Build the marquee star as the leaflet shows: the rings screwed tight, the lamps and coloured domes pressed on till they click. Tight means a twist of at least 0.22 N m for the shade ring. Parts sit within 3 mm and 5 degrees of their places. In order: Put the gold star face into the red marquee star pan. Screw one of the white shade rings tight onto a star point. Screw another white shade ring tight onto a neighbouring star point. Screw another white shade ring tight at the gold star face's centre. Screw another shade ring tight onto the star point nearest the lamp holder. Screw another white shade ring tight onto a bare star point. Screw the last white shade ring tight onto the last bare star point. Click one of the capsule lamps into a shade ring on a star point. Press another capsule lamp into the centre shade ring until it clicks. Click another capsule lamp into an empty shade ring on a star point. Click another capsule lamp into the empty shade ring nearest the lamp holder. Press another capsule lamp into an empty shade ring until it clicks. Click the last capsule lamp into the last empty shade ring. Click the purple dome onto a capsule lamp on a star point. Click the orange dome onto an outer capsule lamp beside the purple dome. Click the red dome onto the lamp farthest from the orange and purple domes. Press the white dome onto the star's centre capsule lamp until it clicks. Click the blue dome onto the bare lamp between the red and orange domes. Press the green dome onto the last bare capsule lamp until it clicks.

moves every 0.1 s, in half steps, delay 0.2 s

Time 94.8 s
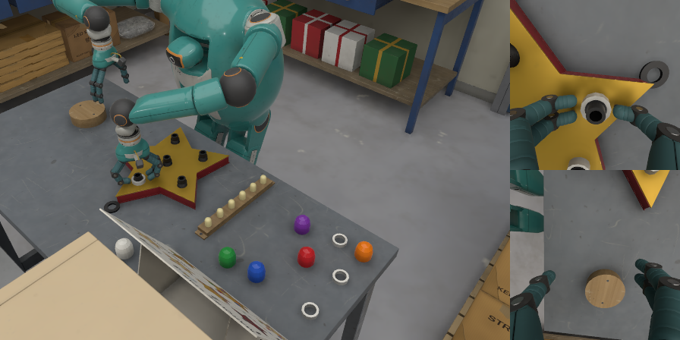C542 R387702578500600500451500413115t500433645i512565647m488566647e343648637 L418730497500600500412500452045t500531629i512470630m488469631e491652495

L500500500500388500500
L500500500500390500500
L500500500498388500500e496492501
L500500500498388498500
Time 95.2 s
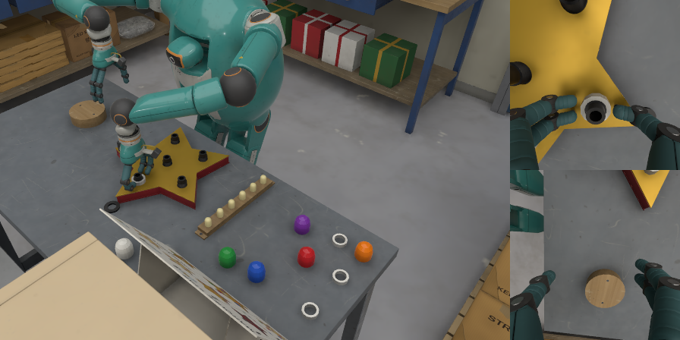C542 R387702578500600500451500413115t500433645i512565647m488566647e343648637 L418729497500600500476500403045t500531629i512470630m488469631e491652495

L498498500500388500500
L500502500500388500500t500495500i500503500m500503500
L500502500498388500500t500494500i500505500m500505500
L500500500498394500500
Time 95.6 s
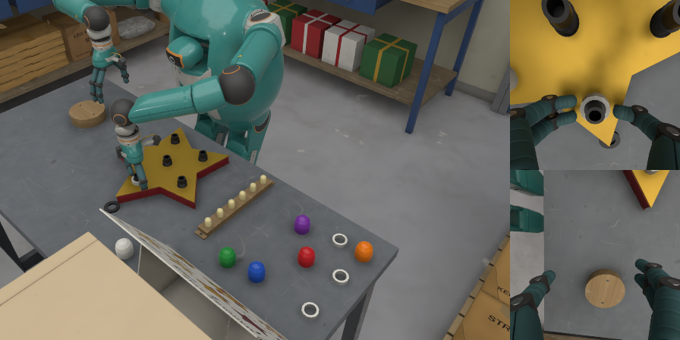C542 R387702578500600500451500413115t500433645i512565647m488566647e343648637 L418729497500600500556500417045t500531629i512470630m488469631e490651495

L500500500500430500500t500496500i500505500m500505500
L500500500500472500500t500502500i500505500m500505500
Li500505500m500505500
Lt500500499i500501499m500501499
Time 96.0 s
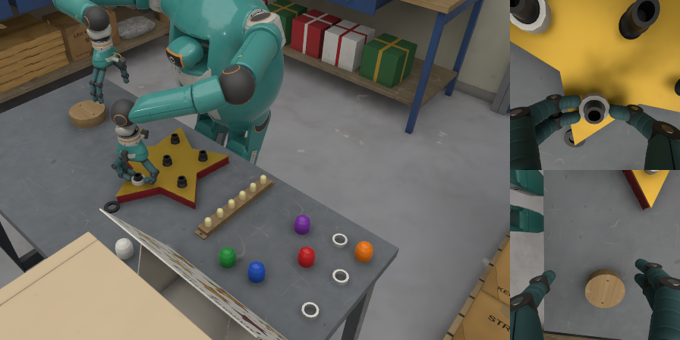C542 R387702578500600500451500413115t500433645i512565647m488566647e343648637 L418730496500600500594500465034t500526630i512475630m488475631e490650495

L502500500500506500500t500491496i500506497m500506497
L502500500500542500500t500484493i500511495m500511495
L502500500502586500500t500483492i500514494m500514494
L500500500502608500500m500515493e500498500
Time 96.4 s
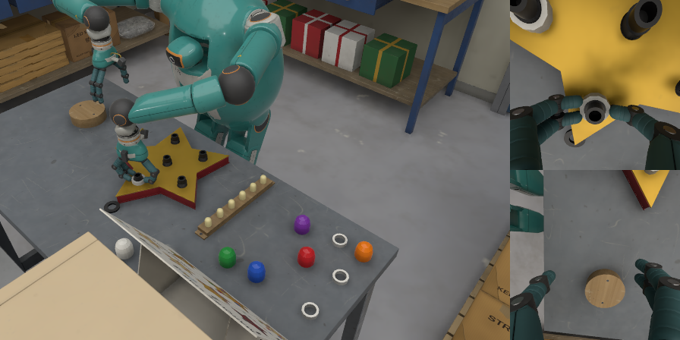C542 R387702578500600500451500413115t500433645i512565647m488566647e343648637 L418730497500600500592500461032t500526629i512477630m488476630e490650495

L500500500502612500500t500483492i500516493m500517493
L502500500500612500500
L502500500502612500500m500517492
L502502500502612500500
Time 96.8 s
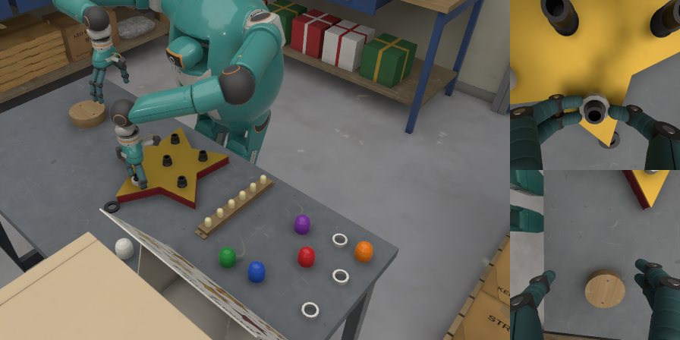C542 R387702578500600500451500413115t500433645i512565647m488566647e343648637 L418730497500600500537500407031t500525629i512477631m488476631e490651495

L502502500502614500500
L502502500502614500500
L502502500502612500500e500498500
L502502500502612500500
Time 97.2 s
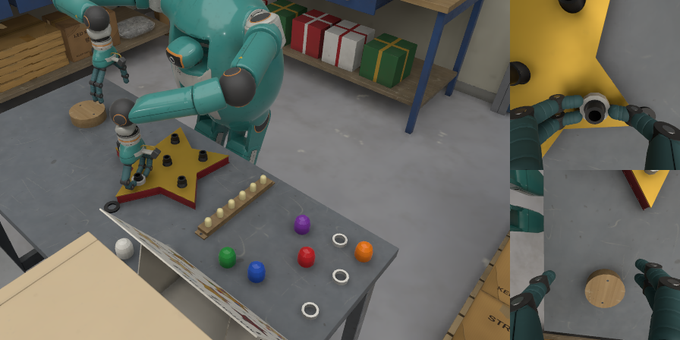C542 R387702578500600500451500413115t500433645i512565647m488566647e343648637 L418730496500600500456500410031t500525629i512477631m488476631e491652495

L502502500502614498500
L502502500502614498500
L502502500502612498500
L504502501502612500500
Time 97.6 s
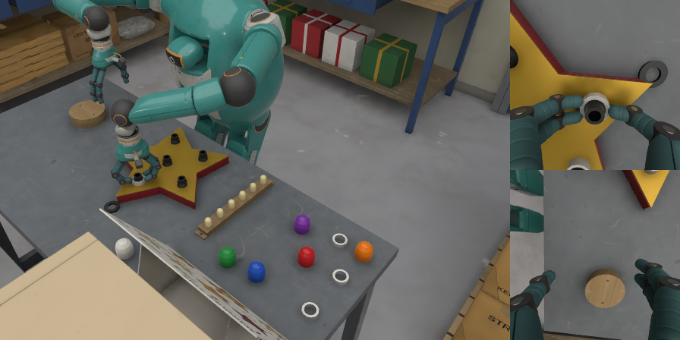C542 R387702578500600500451500413115t500433645i512565647m488566647e343648637 L418730496500600500404500472031t500525629i512477631m488477631e491652495

L504502501502614500500
L502502500500612498500
L502502500500612498500e496496501
L502502500502612498500
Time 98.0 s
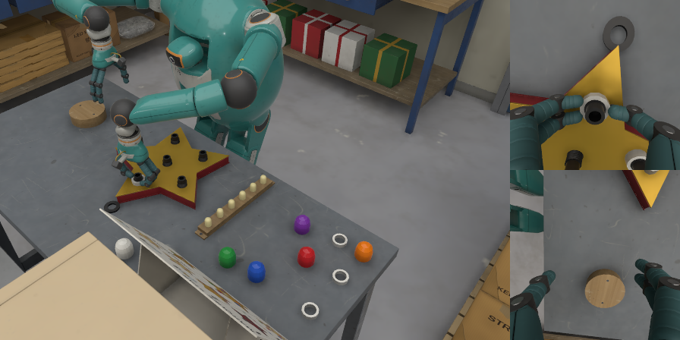C542 R387702578500600500451500413115t500433645i512565647m488566647e343648637 L418730497499600500415499552031t500525629i512477631m488477631e492653495

L502502498502610498500
L502502498500598500500
L502502500500580500500
L502502498500558500500
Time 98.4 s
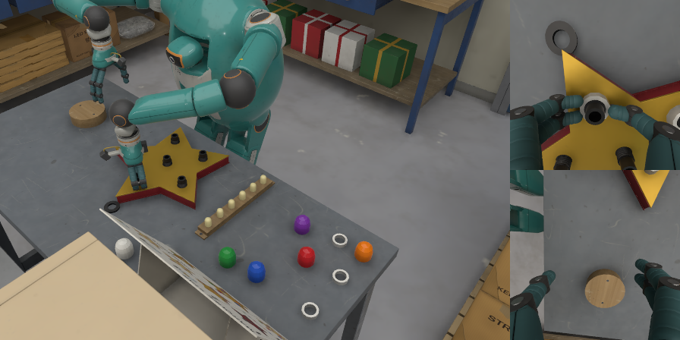C542 R387702578500600500451500413115t500433645i512565647m488566647e343648637 L418730497500600500479500598031t500525629i512477631m488477631e491653495

L502502498500540500500
L502500498500532500500
L502500498500530500500
L502500498500530500500
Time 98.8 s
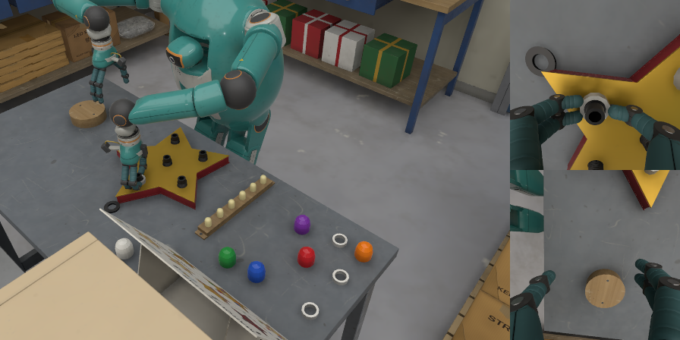C542 R387702578500600500451500413115t500433645i512565647m488566647e343648637 L418730497500600500519500598031t500525629i512477631m488477631e491654495

L502500498500530500500
L502500498500530500500
L502500498500530500500
L502500498500522500500
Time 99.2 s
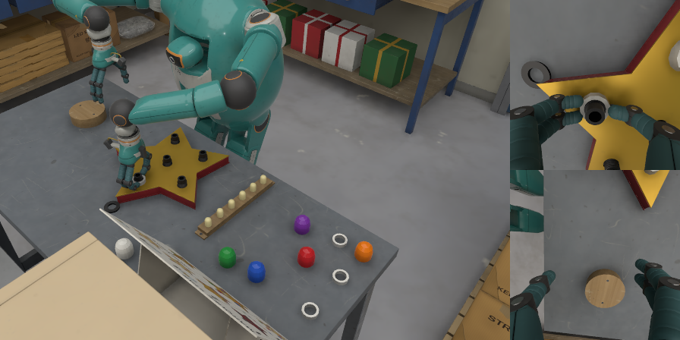C542 R387702578500600500451500413115t500433645i512565647m488566647e343648637 L418730497500600500541500591031t500525629i512477631m488477631e491654495

L500500500500494500500
hold
hold
hold
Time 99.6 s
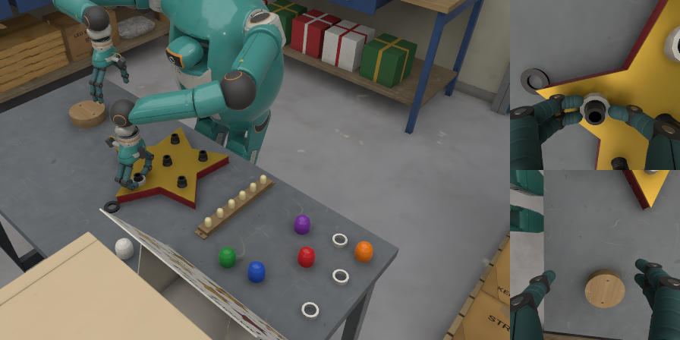C542 R387702578500600500451500413115t500433645i512565647m488566647e343648637 L418730497500600500547500588031t500525629i512477631m488477631e491654495

hold
L502500500500510500500
L502500500500522500500
L502500500500528500500
L502500500500526500500
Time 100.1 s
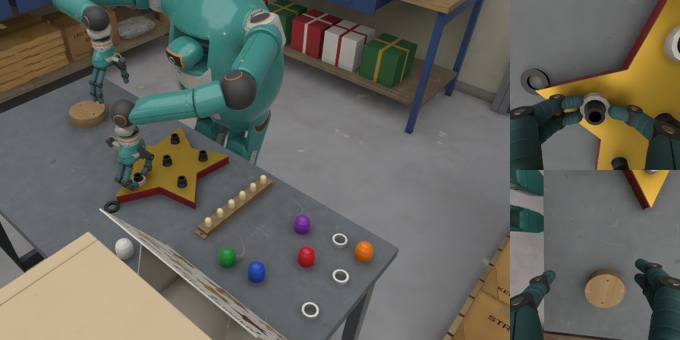C542 R387702578500600500451500413115t500433645i512565647m488566647e343648637 L418730497500600500551500586031t500525629i512477631m488477631e491654495

L502500500500518500500
hold
hold
hold
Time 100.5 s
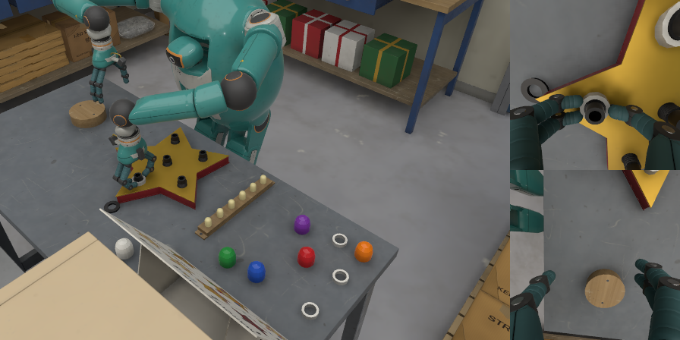C542 R387702578500600500451500413115t500433645i512565647m488566647e343648637 L418730497500600500563500578031t500525629i512477631m488477631e491654495

Rt500498500i500502500m500501500
Rt500496500i500504500m500504500
Rt500494500i500507500m500506500
Rt500494500i500506500m500506500
Ri500504500m500504500
hold
Rt500499500
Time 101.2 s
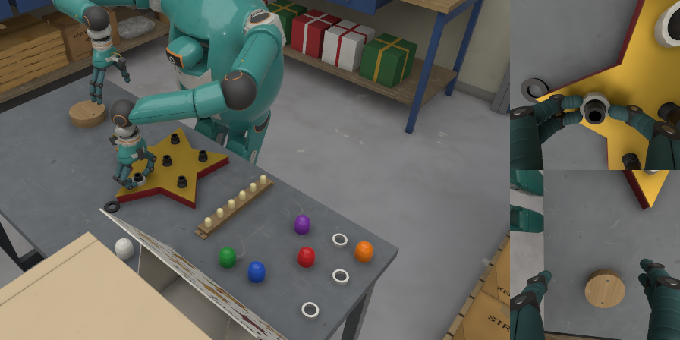C542 R387702578500600500451500413126t500426645i512573647m488573647e343648637 L418730497500600500563500578031t500525629i512477631m488477631e491654495

hold
R496500501500498500500t500505500i500496500m500496500 Lt500486494i500513494m500513493
R475502503500488500500t500513500i500488500m500488500 Lt500495498i500505498m500505498
R449504505500474500500m500488500 Lt500501500i500499500m500499500
R420506510500460500500t500510500i500490500m500489500 Lt500502500i500498500m500498500
R397510513500450500500t500507500i500490500m500489500 L500498500t500504500i500496500m500496500
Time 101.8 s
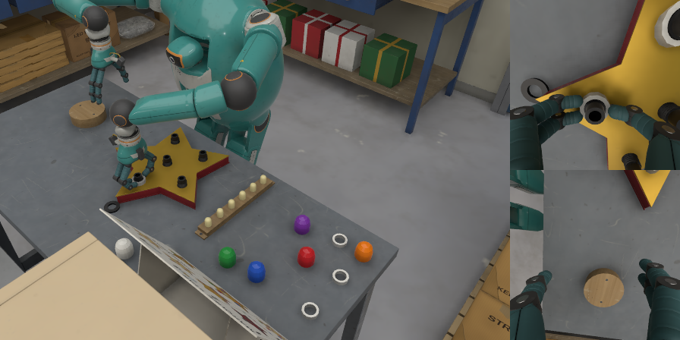C542 R385702578500600500455500411122t500430646i512569647m488569647e343648639 L418730497500600500563500578031t500525630i512477631m488477631e491654495

R387510513500444500500t500506500i500489500m500489500 L500482500t500505500i500496500m500495500
R385510513500442502500t500505500i500490500m500489500 L500462500t500507501i500492500m500492500
R387510513498442502500t500506500i500490500m500489500 L498448500t500505500i500494499m500494499
R387510513500442502500t500507500i500489496m500489495 L498444500i500496500
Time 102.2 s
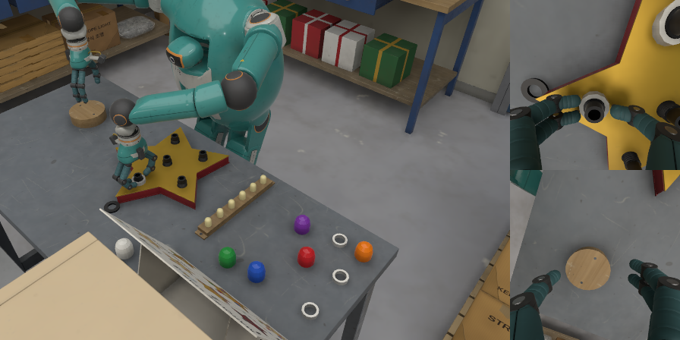C542 R365704580501600501487501401096t500442646i512555647m488555647e342649651 L418729497500600500564500577038t500529629i512474631m488473631e492654495

R387510515500442502500t500508500i500489493m500489491 L500450500
R393510514500444502500t500508500i500488487m500487485 L500460500
R418508511500456502500t500508496i500492489m500496493 L500480500
R445504507500470502500t500509493i500496493m500496493 L500492500t500499500
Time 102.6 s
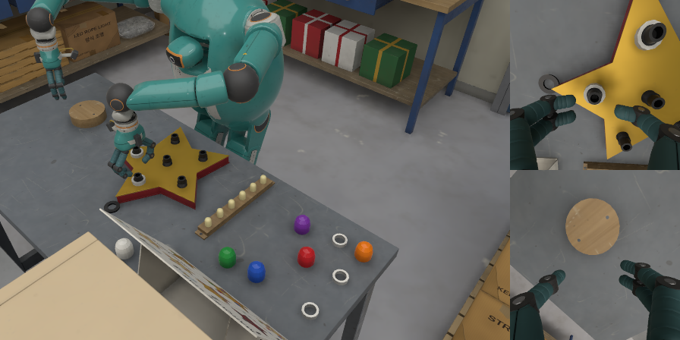C542 R341706583500600500530500404075t500449646i512542644m488540643e342650657 L418717497500600500564500577049t500534629i512468631m488468631e493648495

R473502503500484502500t500509490i500497495m500498496
Rt500508491m500498496
R500500500t500504494
Rt500502495i500500499
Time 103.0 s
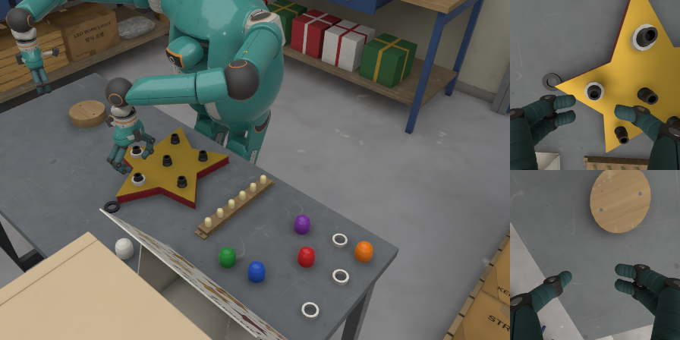C542 R327707585500600500551500414056t500460640i512533633m488533633e342651658 L418715497500600500564500577048t500533629i512468631m488468630e493647495

Rt500502496
Rt500502500i500499499m500498499
Rt500499501i500501500m500499500 B501502502
Rt500501500i500499500 B503505504
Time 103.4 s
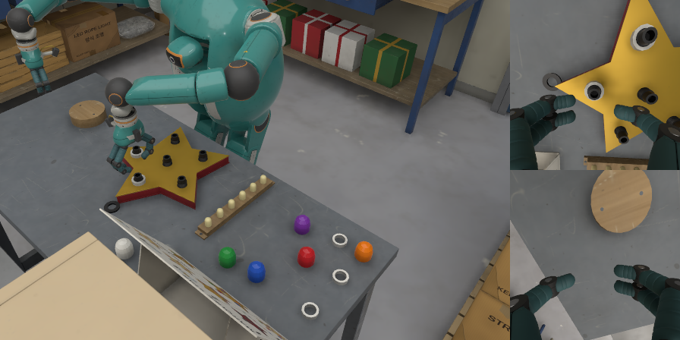C542 R327707585500600500552500414050t500465632i512532631m488532631e342651658 L418714497500600500564500577048t500533629i512468631m488468630e493647495

Rt500501497i500501500m500501500 B506510507
Rm500501500 B509514510
B511518513
B513521516
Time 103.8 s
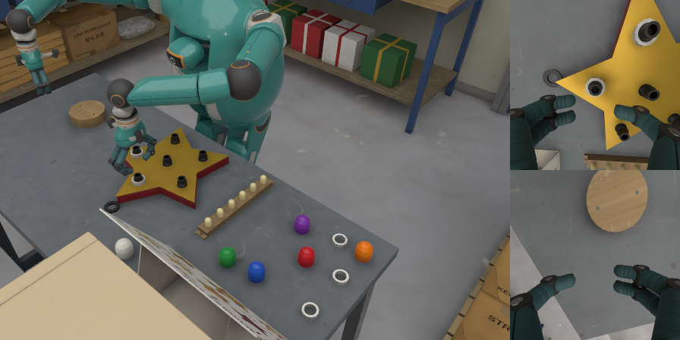C542 R328707582500600499552500415048t500466631i512532631m488531630e342651654 L420714494500600500563500578048t500533629i512468631m488468630e495647493

B514524519
R500500498 B516528521
B518531523
B519533525
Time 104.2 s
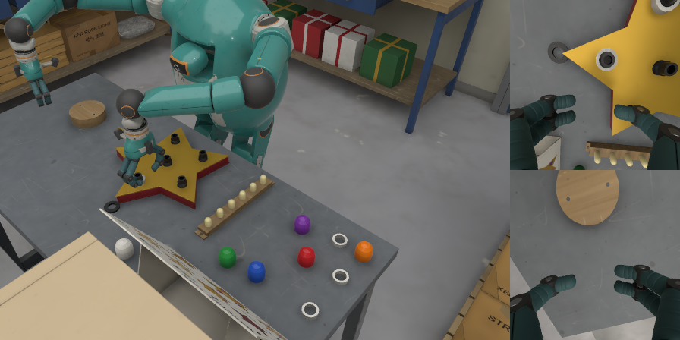C542 R333707565500600500556500417048t500467629i512532630m488532630e344651638 L429714482500600500559500581048t500533629i512468631m488468630e504647484

B520535526
B521536527
B522538529
B523539530
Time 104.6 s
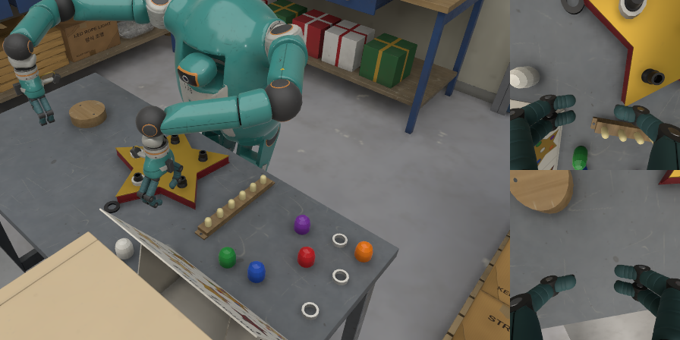C542 R343707539500600500562500422048t500467629i512532630m488532630e348651613 L445715464500600500553500585048t500533629i512468631m488468630e519647472

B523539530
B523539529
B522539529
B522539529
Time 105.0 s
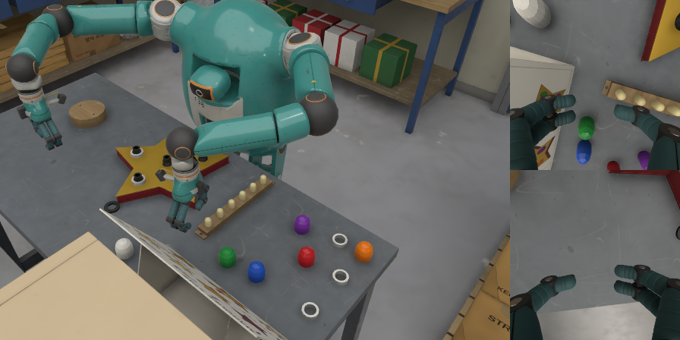C542 R357707510500600500569500428048t500467629i512532630m488532630e355651584 L465715443500600500545500589048t500533629i512468631m488468630e538647458

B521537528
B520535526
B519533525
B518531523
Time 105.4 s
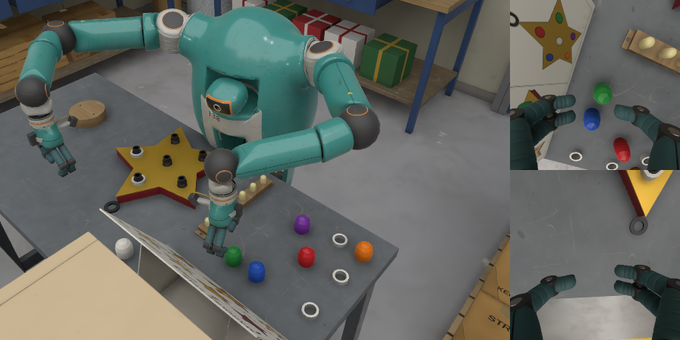C542 R373707482500600500575500434048t500467629i512532630m488532630e365651556 L486715425500600500538500593048t500533629i512468631m488468630e558647446

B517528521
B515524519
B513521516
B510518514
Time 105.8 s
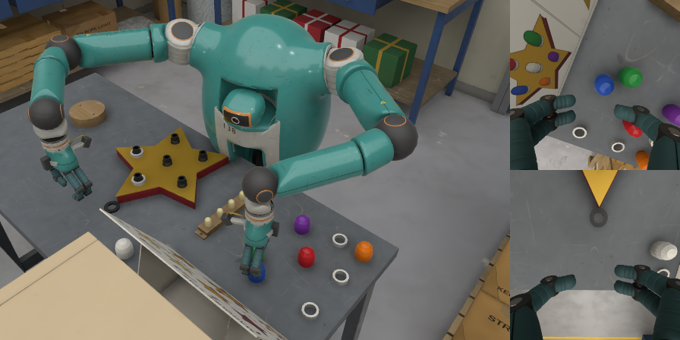C542 R388707461500600500579500439048t500467629i512532630m488532630e374651534 L505715412500600500531500595048t500533629i512468631m488468630e575647438

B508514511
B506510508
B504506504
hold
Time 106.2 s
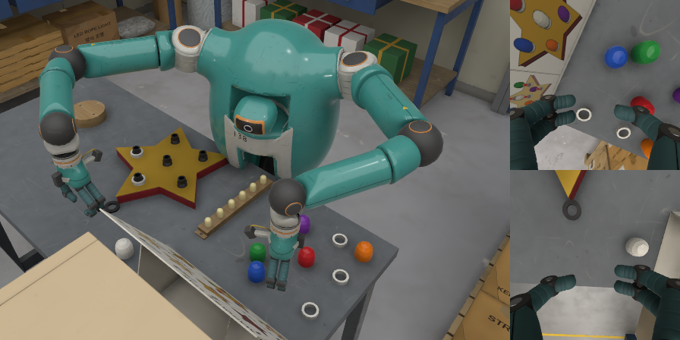C542 R398707448500600500582500443048t500467629i512532630m488532630e381651521 L517715405500600500527500596048t500533629i512468631m488468630e585647434

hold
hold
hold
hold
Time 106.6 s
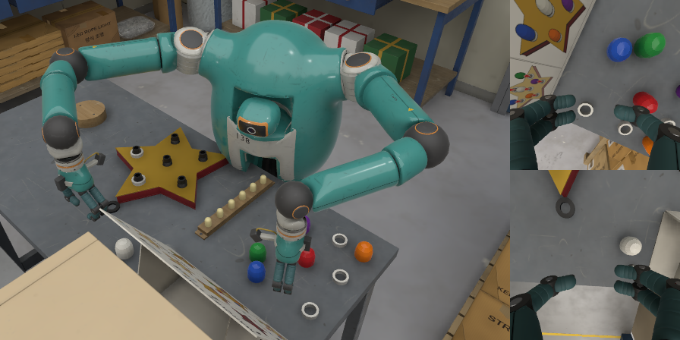C542 R399707446500600500582500443048t500467629i512532630m488532630e382651519 L518715404500600500526500597048t500533629i512468631m488468630e587647433

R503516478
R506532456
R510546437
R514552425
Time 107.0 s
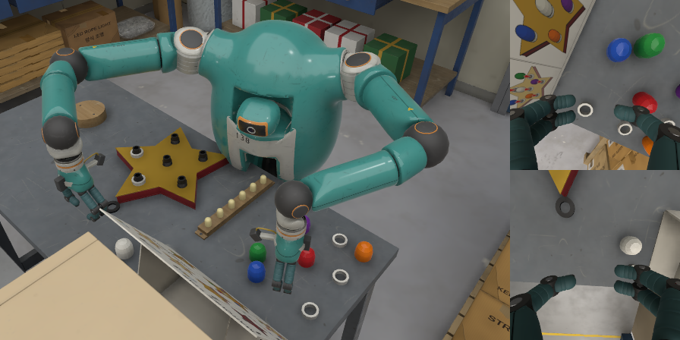C542 R399708445500600500582500443048t500467629i512532630m488532630e383652517 L518714404500600500526500597048t500533629i512468631m488468630e587647433

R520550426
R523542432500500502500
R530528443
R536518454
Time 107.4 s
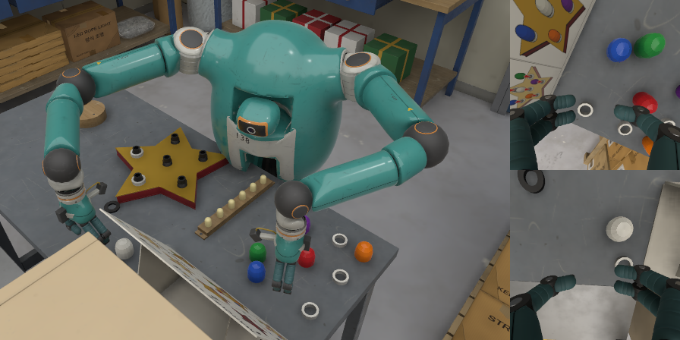C542 R402719430501600500582500443048t500467629i512532630m488532630e390659503 L518715404500600500526500597048t500533629i512468631m488468630e587647433

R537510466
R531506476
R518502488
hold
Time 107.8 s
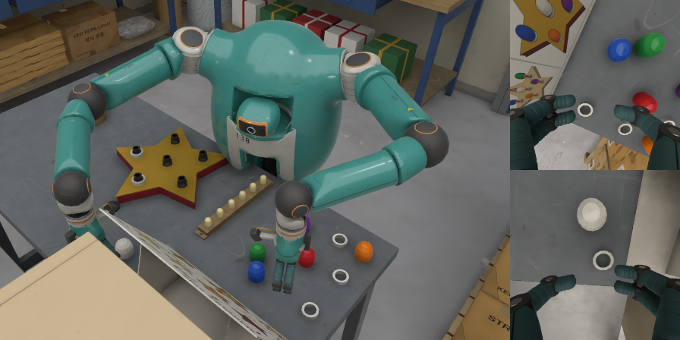C542 R409723420500600500582500443048t500467629i512532630m488532630e399662493 L518714404500600500526500597048t500533629i512468631m488468630e587647433

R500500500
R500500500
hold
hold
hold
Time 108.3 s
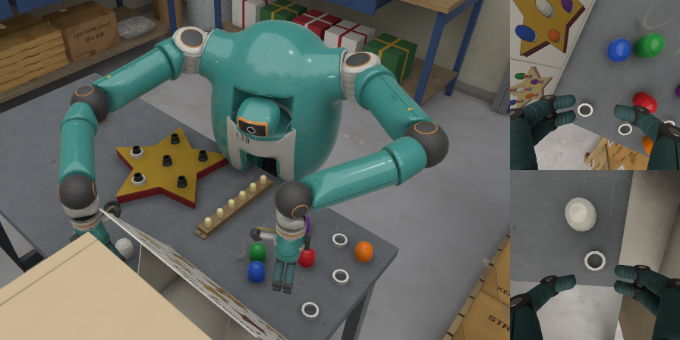C542 R411723418500600500582500443048t500467629i512532630m488532630e400663492 L518715404500600500526500597048t500533629i512468631m488468630e587647433

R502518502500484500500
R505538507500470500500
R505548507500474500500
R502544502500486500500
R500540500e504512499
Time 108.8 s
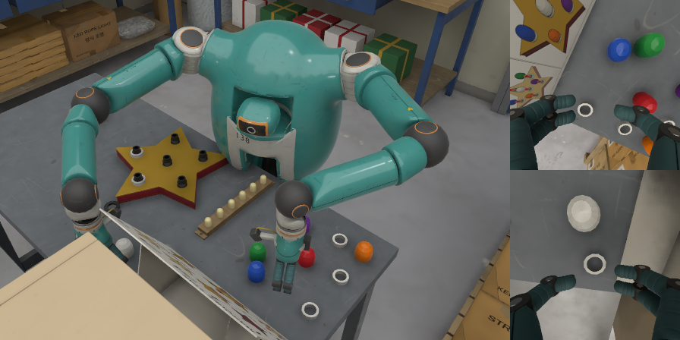C542 R412728419500600500588500452048t500467629i512532630m488532630e400665492 L518715404500600500526500597048t500533629i512468631m488468630e587647433

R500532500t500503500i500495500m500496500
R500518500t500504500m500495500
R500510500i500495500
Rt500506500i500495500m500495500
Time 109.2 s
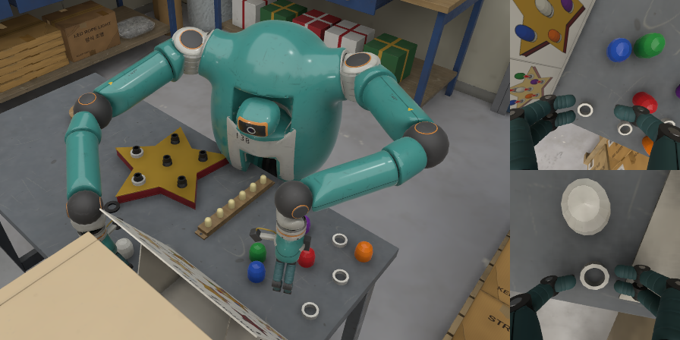C542 R412736419500600500591500458047t500467629i512532630m488532630e401668492 L518715404500600500526500597048t500533629i512468631m488468630e587647433

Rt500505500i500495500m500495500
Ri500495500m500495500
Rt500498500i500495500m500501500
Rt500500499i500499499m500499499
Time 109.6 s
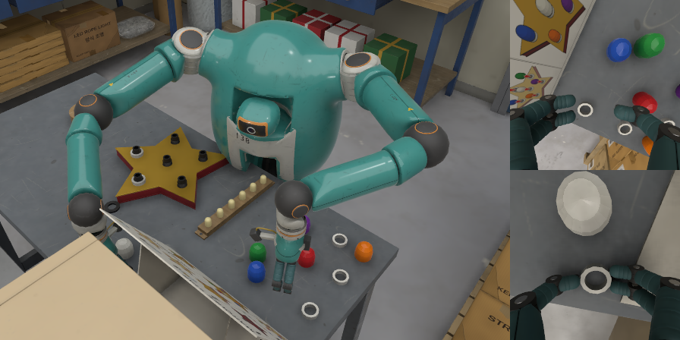C542 R412737419500600500591500458035t500473629i512525630m488526630e401669492 L518714404500600500526500597048t500533629i512468631m488468630e587647433

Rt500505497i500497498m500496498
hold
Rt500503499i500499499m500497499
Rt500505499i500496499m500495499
